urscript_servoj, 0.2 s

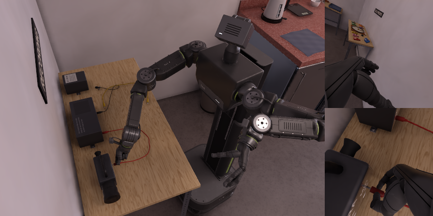R joints 80 5 -104 55 -109 64 -2, 658 0 55, 54 48 -69, -17 -75 -64, 3, tips 14 27 91, 16 46 92, 6 38 53, -9 36 47, -19 35 43. L joints 55 114 -34 140 -124 61 -25, 436 402 424, 88 -29 -38, -25 -96 16, 81, tips 13 10 103, 18 -89 104, 3 -89 105, -11 -90 102, -24 -88 86. Torso joints 775. Base. Camera 839 658 1168, -37 -57 -73, -85 52 3
servoj([1.4009, 0.0824, -1.8184, 0.9672, -1.9055, 1.1240, -0.0408]) # right
rq_move(247) # right
set_thumb([0.014, 0.027, 0.091]) # right
set_index([0.016, 0.046, 0.092]) # right
set_middle([0.006, 0.038, 0.053]) # right
set_ring([-0.009, 0.036, 0.047]) # right
set_little([-0.019, 0.035, 0.043]) # right
servoj([0.9559, 1.9850, -0.6019, 2.4466, -2.1717, 1.0613, -0.4385]) # left
rq_move(0) # left
set_thumb([0.013, 0.010, 0.103]) # left
set_index([0.018, -0.089, 0.104]) # left
set_middle([0.003, -0.089, 0.105]) # left
set_ring([-0.011, -0.090, 0.102]) # left
set_little([-0.024, -0.088, 0.086]) # left
set_torso([0.775])
set_base([0.000, 0.000, 0.0000])

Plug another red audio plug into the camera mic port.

servoj([1.3975, 0.0719, -1.8148, 0.9362, -1.8985, 1.1209, -0.0617]) # right
rq_move(255) # right
set_thumb([0.019, 0.050, 0.077]) # right
set_index([0.021, 0.026, 0.076]) # right
set_middle([0.006, 0.037, 0.053]) # right
set_ring([-0.009, 0.037, 0.047]) # right
set_little([-0.018, 0.035, 0.043]) # right
servoj([0.9541, 1.9821, -0.5989, 2.4465, -2.1722, 1.0647, -0.4384]) # left
set_base([0.000, 0.000, 0.0001])
